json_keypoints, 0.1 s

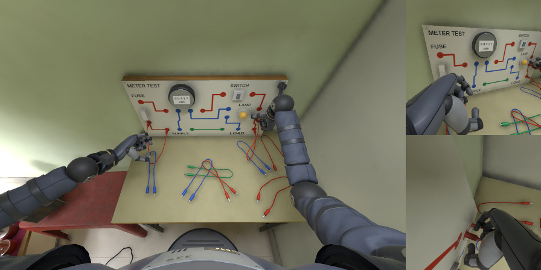R 650 -265 149, 47 54 -69, 2 -79 -61, 17, tips 16 24 107, 17 68 108, 7 44 67, -10 42 58, -21 40 53. L 450 203 192, 19 -67 -72, -97 0 -26, 16, tips 17 -25 106, 17 -69 108, 7 -43 74, -10 -40 66, -21 -39 60. Base. Head 0 52. Camera 126 0 694, 62 0 -78, 0 -100 0
{"right": {"points": [593.8, -330.0, 232.0, 650.1, -250.2, 159.9, 650.8, -279.3, 137.6], "thumb": [15.9, 24.1, 107.0], "index": [17.3, 67.8, 108.3], "middle": [6.7, 43.7, 66.5], "ring": [-9.7, 41.7, 58.5], "little": [-21.5, 39.7, 52.9]}, "left": {"points": [427.2, 282.9, 277.8, 432.8, 202.6, 187.0, 467.8, 202.6, 196.3], "thumb": [16.9, -24.9, 106.5], "index": [17.3, -69.1, 108.0], "middle": [6.6, -43.1, 73.7], "ring": [-9.8, -39.9, 66.0], "little": [-21.0, -38.8, 59.9]}, "base": [0.0, 0.0, 0.000], "head": [0.000, 0.901]}

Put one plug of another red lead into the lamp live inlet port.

{"right": {"points": [593.9, -330.0, 232.1, 650.1, -250.1, 160.0, 650.8, -279.2, 137.7], "thumb": [17.0, 24.9, 106.8], "index": [17.3, 68.8, 107.3], "middle": [5.7, 43.7, 72.5], "ring": [-9.7, 41.7, 62.4], "little": [-20.9, 39.2, 57.5]}, "left": {"points": [427.2, 283.0, 277.9, 432.6, 202.7, 187.0, 468.0, 202.8, 196.4], "index": [16.9, -69.4, 108.1], "middle": [6.6, -43.6, 73.2], "ring": [-9.9, -39.9, 65.8], "little": [-21.1, -38.9, 59.5]}, "base": [0.1, 0.0, 0.000], "head": [-0.001, 0.901]}
